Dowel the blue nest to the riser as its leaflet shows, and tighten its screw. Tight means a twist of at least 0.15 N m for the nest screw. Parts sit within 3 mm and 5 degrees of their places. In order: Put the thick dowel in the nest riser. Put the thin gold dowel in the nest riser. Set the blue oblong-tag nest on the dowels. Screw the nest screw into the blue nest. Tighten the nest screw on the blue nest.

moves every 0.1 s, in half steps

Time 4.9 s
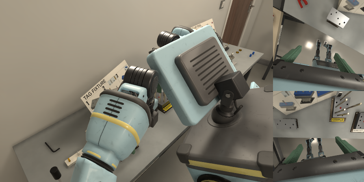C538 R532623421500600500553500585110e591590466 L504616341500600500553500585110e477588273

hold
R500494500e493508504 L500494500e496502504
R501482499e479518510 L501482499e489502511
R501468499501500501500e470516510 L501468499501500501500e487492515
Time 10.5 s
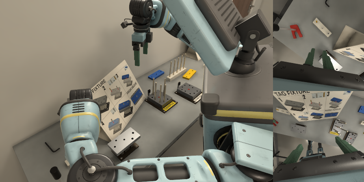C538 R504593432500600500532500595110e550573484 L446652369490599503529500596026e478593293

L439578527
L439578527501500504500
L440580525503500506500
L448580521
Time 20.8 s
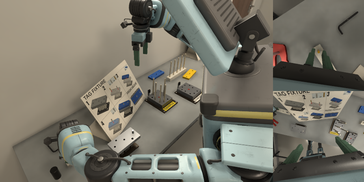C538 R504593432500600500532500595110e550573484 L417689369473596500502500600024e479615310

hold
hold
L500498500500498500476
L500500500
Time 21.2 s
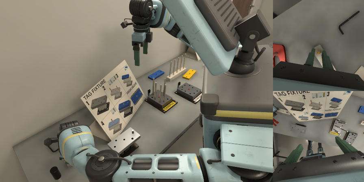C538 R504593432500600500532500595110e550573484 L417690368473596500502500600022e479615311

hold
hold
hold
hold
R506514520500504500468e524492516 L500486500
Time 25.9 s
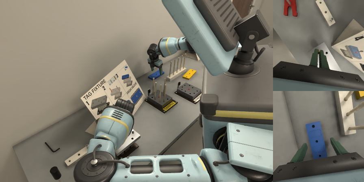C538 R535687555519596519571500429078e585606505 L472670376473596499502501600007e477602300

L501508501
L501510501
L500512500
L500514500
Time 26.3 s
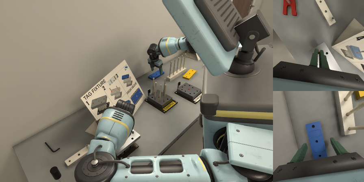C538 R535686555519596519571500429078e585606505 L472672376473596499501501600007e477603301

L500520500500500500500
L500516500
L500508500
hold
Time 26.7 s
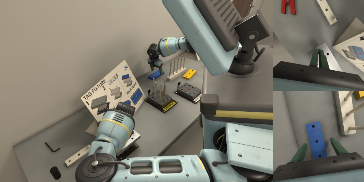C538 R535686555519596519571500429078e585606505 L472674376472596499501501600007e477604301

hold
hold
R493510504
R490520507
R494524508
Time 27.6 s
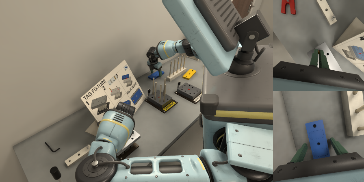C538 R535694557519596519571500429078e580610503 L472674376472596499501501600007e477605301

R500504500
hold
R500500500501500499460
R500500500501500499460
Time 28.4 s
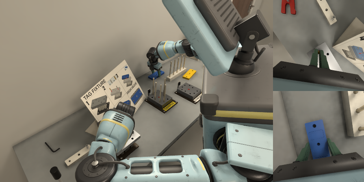C538 R535694557519596519571500429056e580610503 L472674376472596499501501600007e477605301

R500500500500500500490
hold
hold
L500504500500500500512
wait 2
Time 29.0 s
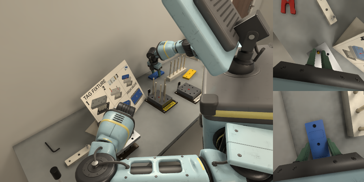C538 R535694557519596519571500429056e580610503 L472675376472596499501501600019e477605301

hold
R499490499 L500492500
R497474494 L500478500
R490456482 L492472497
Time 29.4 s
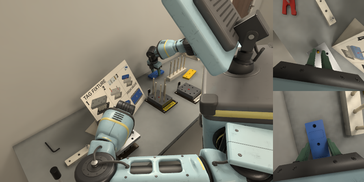C538 R534692557519596519571500429056e582609504 L472673376472596499501501600019e477604301

R483444460 L473478493500498497500e500482492
R473436442 L451484487500492492500e501484487
R471432431500502500500 L429486483501488487500
R469434426 L417486478501486484500
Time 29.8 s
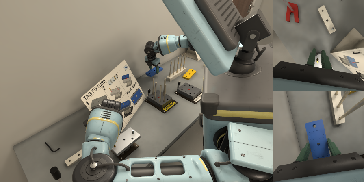C538 R529676543519596520570501429056e587602505 L460668374479598498495501600019e477601298

R469434421 L411486475501486484500
R471434419 L410482477503484483500
R472438418e494474500 L408482478503484483500
R471442414 L411482481503486486500
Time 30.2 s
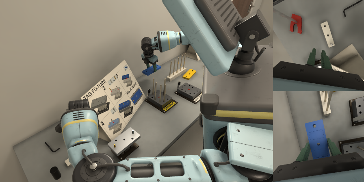C538 R522662525519596520570501429056e588597505 L439664369493600498484500599019e477601299

R472444412 L415484483504486487500
R474444414 L428486484503488489500
R475448409 L449492488501492493500
R476454405 L469496494
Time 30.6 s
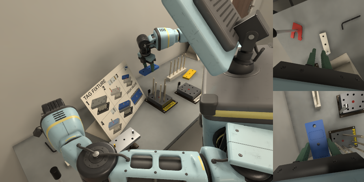C538 R517651506519596520570501429056e584593505 L426662366500600500476500597019e477602307

R478460404e465478490
R478464401e459478487
R479468399e453482484
R478476398e451484481 L500500500
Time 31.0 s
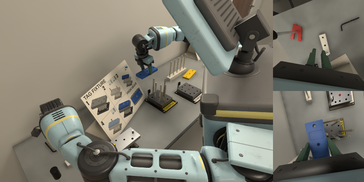C538 R513643484519596520570500429056e576589502 L425662366500600500476500597019e477602308

R481484398e445486478
R479490397e441488474 Le500494500
R479498397e435492469
R478500395e435490463
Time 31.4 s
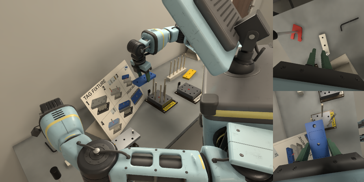C538 R508642461520596520570500429056e563586496 L425661366499600500476500597019e477601308

R478510398e434496459
R476514399e432500454
R475520401e431506450
R472522401e431508444
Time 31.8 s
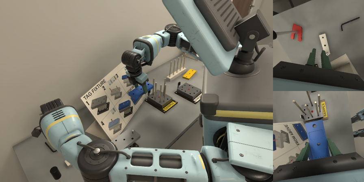C538 R504645442520596520570500429056e547586486 L425662366500600500476500597019e477601309

R472524401e434510439
R471528402e435514432
R468530405e441516429
R468534408e445520425
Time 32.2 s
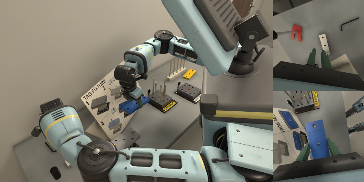C538 R496652417520596520570500429056e533589471 L425661366500600500476500597019e477601308

R465536408e451522419
R464536409
R462538408 L500500500
R464538415
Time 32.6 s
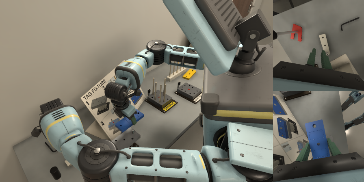C538 R489660397521596520570500429056e523594452 L425662366500600500476500597019e478601309

R465536425
R473530445
R483526466
R492516486
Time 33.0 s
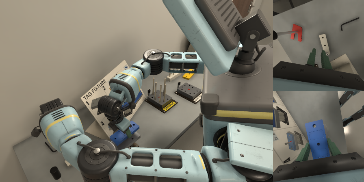C538 R484667386520596519570500429056e518600437 L425661366500600500476500597019e477601309

R497506497500502500500
R499500501
hold
hold
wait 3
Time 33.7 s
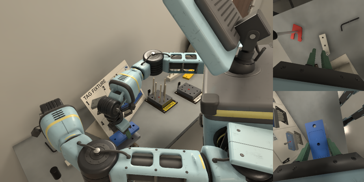C538 R483667386520596519570500428056e518600437 L425661366500600500476500597019e478601309

R496500490
R493502484
R496504487
R499504496
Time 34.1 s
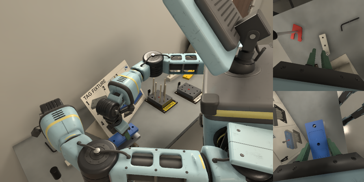C538 R482668384520596519570500428056e518601434 L425662366500600500476500597019e477601309

R500506500
R500506500
R500508500
R500510500
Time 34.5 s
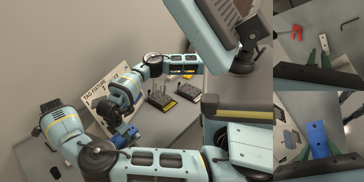C538 R482669384520596519570500428056e518602434 L425661366500600500476500597019e478601309

R500512500
R500512500
R500512500
R500512500
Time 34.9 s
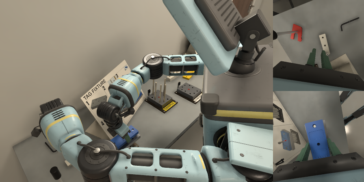C538 R482672384520596519570500428056e518603433 L425661366500600500476500597019e477601309

R500514500
R500514500
hold
hold
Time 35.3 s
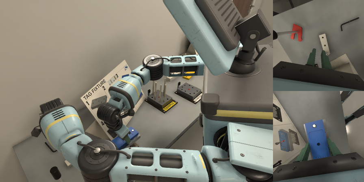C538 R482674384520596519570500428056e518605433 L425661366500600500476500597019e478601309

hold
R500504500500500500512
hold
hold
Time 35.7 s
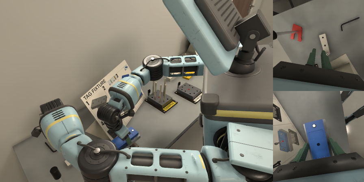C538 R482675384521596519570499428068e518605433 L425662366500600500476500597019e477601309

hold
R501488501
R500470503
R504452516
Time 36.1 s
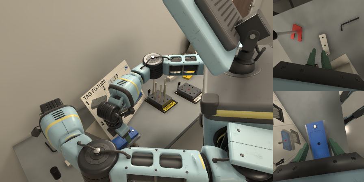C538 R483671385520596519570500428068e518603434 L425661366500600500476500597019e478601309

R514444540
R521440561
R526442578
R529442584
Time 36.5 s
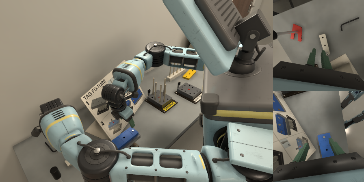C538 R487658399520596519570500428068e521595448 L425661366500600500476500597019e478601309

R529444584
R529444584 L504508507500500500508
R529442586 L511520523
R529442586 L521536544
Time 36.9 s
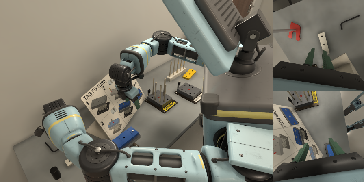C538 R494645418520596519570500428068e530588466 L426664369500600500476500597027e478602310

R529442586e553450563 L528552560
R528446582e555442553 L531560565
R525448579e555454550 L529554564
R522456568e549460538 L525548551
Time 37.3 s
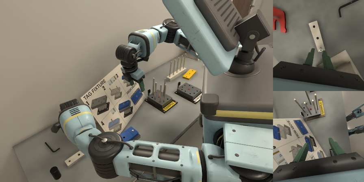C538 R500634436520596519570500428068e542577479 L433677383500600500476500597027e480609321

R518468550e537466523 L515538530
R508480528 L504522513
R503494511 L503514503
hold
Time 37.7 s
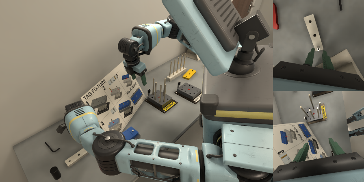C538 R501630441520596519570500428068e548573482 L435681386500600500476500597027e481612325

hold
hold
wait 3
L503514500
L504528501
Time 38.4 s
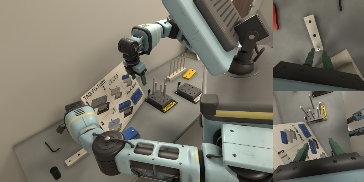C538 R501630441520596519570500428068e548573482 L435682386500600500476500597027e481612325

L503532500
L500526500
L500516500
hold
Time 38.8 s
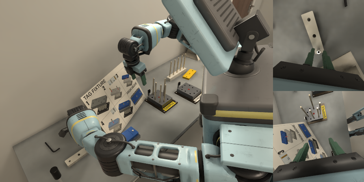C538 R501630441520596519570500428068e548573482 L435688386500600500476500597027e482616326

hold
L501500501500500500473
hold
L500500500
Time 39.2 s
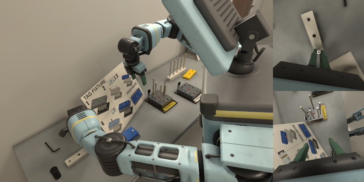C538 R501630441520596519570500428068e548573482 L435688386500600500476500597011e482616326

hold
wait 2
L501480499500498500500
L506458494500496500500
L523442486500488500500e483460455
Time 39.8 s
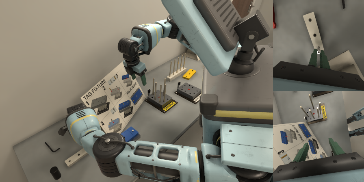C538 R501630441520596519570500428068e548573482 L436683386499600500475500597011e481613324

L545438478500478497500
L568438483500474497500
L585446495500470497500
L593454506500468500500
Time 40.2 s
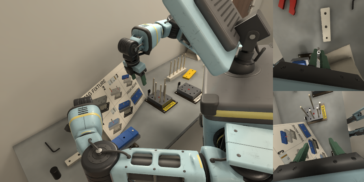C538 R501630441520596519570500428068e548573482 L449670382500600500457500590011e478605310

L598460513500468500500e497474480
L599464517500470497500e499476493
L599468517500470497500e500482500
L590482515500474497500e500492503
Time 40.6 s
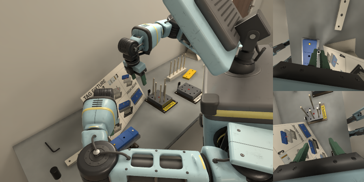C538 R501630441520596519570500428068e548573482 L471662385501600500437500578011e477600307

L578490510501478499500e499496504
L552506505501486499500
L525516500500494500500
L508514500
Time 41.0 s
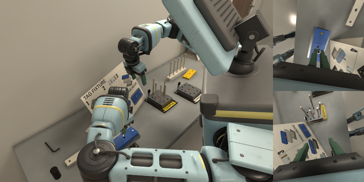C538 R501630441520596519570500428068e548573482 L483663386501600501429500570011e477601308

hold
hold
hold
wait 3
L500504500
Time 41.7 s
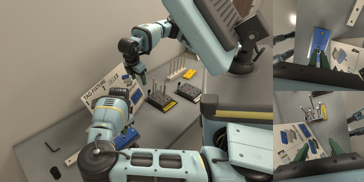C538 R501630441520596519570500428068e548573482 L483663386501600501429500570011e477601308

L500508500
L500510500
L500510500
L500510500
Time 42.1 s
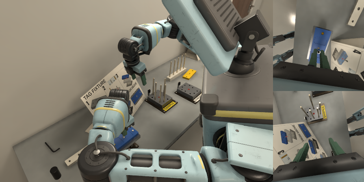C538 R501630441520596519570500428068e548573482 L483665386501600501429500570011e477602308

L500510500
L501512499
L501514499
L500514500
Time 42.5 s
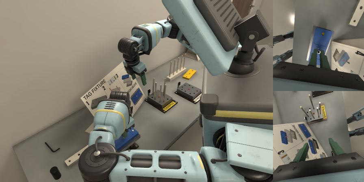C538 R501630441520596519570500428068e548573482 L483668386501600501429500570011e477604308

L500514500
L500514500
L500514500
L500510500
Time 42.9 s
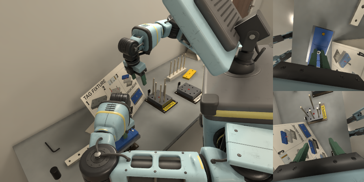C538 R501630441520596519570500428068e548573482 L483670386501600501429500570011e478605308

hold
hold
hold
L500510500500546500500
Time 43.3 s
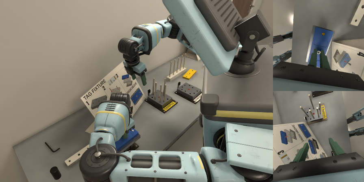C538 R501630441520596519570500428068e548573482 L483670386501600501432500574011e478605308

L500510500501592499500e501496501
L500510500501608499500e501494501
L500510500500608500500e500498503
L500510500500610500500e500500503
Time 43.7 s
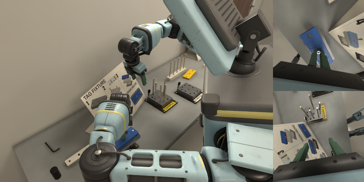C538 R501630441520596519570500428068e548573482 L483670386501600501506499600011e478604308

L499510501500610500500e500500503
L499510501500612500500e500500503
L499510501501610499500e499500501
L499510501501612499500e499500501
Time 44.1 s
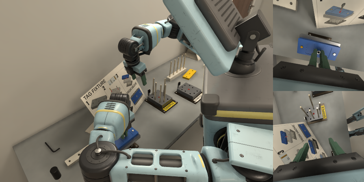C538 R501630441520596519570500428068e548573482 L483670386502600501578498563011e477603309

L500510503503610500500e501502501
L500510503501612501500e501502501
L500510503500610500500e500500503
L500510503501610499500e500502503
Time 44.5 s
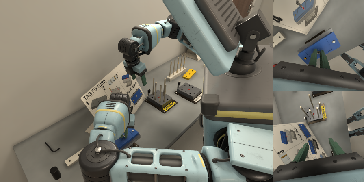C538 R501630441520596519570500428068e548573482 L483670386501600500600499495011e477602309

L500510503501610499500e500502500
L501510501501610499500e500502500
L503510503501612499500e499502501
L503510503501612499500e500502500
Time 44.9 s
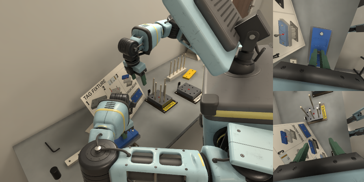C538 R501630441520596519570500428068e548573482 L483670386501600500556500417011e477601309

L503510503501612499500e501502501
L503510503501612499500e500502500
L501510501501610499500e500502500
L503510500501610499500e500502500
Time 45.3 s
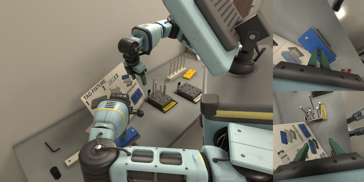C538 R501630441520596519570500428068e548573482 L483670386501600500475501403011e477601309

L503510500501610499500e500502500
L503510500501610499500e500504500
L503510500501610499500e500504500
L503510500501610499500e500504500
